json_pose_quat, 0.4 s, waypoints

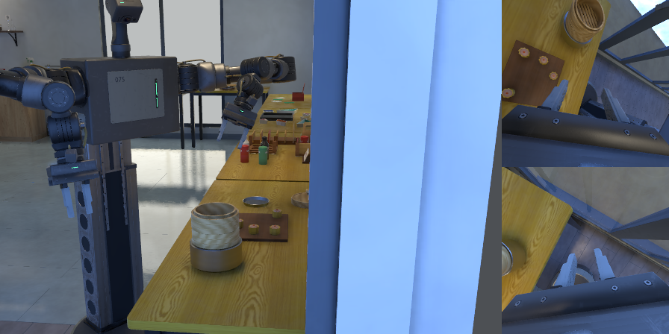R 461 -401 968, 29 -5 -95, -17 -99 0, 34. L 388 183 1045, 11 -57 -81, -66 -65 37, 62. Camera 1577 -948 1382, -67 70 -25, 72 69 0
{"right": {"position": [0.461, -0.401, 0.968], "rotation": [0.014, 0.985, -0.085, 0.151], "gripper": 0.034}, "left": {"position": [0.388, 0.183, 1.045], "rotation": [0.264, 0.895, -0.326, 0.155], "gripper": 0.062}}

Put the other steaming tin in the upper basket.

{"right": {"rotation": [0.014, 0.985, -0.086, 0.151]}, "left": {"position": [0.346, 0.291, 0.930], "rotation": [0.152, 0.958, -0.231, 0.069]}}
